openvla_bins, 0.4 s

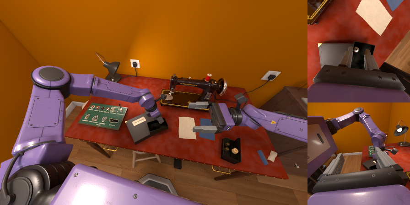R 155 54 423, -100 1 8, 4 -78 63, 94. L 39 98 684, 40 58 71, 33 63 -70, 36. Base. Camera 694, 0 -63 -78

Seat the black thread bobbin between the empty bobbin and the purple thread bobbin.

128 128 128 128 128 128 255 129 128 128 102 62 83 99 128 128 128
